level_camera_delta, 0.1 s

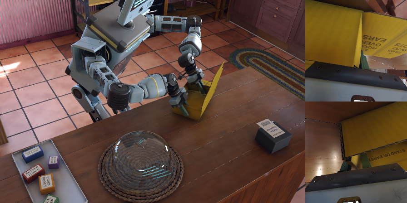R 233 1071 1255, 55 81 -18, 44 -10 89, 25. L 346 1079 1456, 55 77 -31, 50 0 87, 14. Base. Camera 1104, 3 63 78, 100 -5 0

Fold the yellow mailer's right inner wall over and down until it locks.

R501502500489498506505 L501503500500500499500 B500500500
